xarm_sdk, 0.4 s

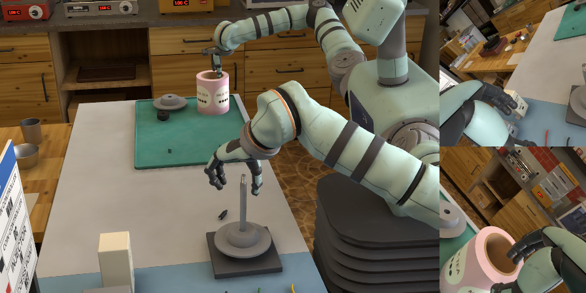R 435 -634 167, 3 -15 -99, 18 -97 15, 38, tips 13 14 104, 17 65 105, 4 65 105. L 439 332 303, -9 -15 -98, -86 50 1, 50, tips 13 -8 105, 18 -71 105, 4 -70 105. Base. Camera 501 1094 776, -4 -89 -46, -100 5 -1
right.set_servo_cartesian([434.7, -634.0, 167.5, 171.5, 0.1, 10.2])
right.set_gripper_position(406)
right.move_thumb(12.7, 13.9, 104.4)
right.move_index(17.4, 65.0, 105.2)
right.move_middle(3.8, 65.0, 105.0)
left.set_servo_cartesian([439.0, 332.2, 303.1, 179.7, -10.1, -120.2])
left.set_gripper_position(524)
left.move_thumb(12.8, -8.2, 104.6)
left.move_index(17.7, -70.6, 105.4)
left.move_middle(3.5, -70.5, 105.1)
base.move(0.0, 0.0, 0.0)

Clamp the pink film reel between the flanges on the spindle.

right.set_servo_cartesian([436.0, -638.2, 143.0, 171.5, 0.1, 10.2])
right.move_thumb(12.8, 13.8, 104.4)
left.set_servo_cartesian([439.1, 332.1, 303.1, 179.7, -10.1, -120.2])
left.set_gripper_position(529)
left.move_thumb(13.1, -7.8, 104.6)
left.move_index(17.7, -70.7, 105.7)
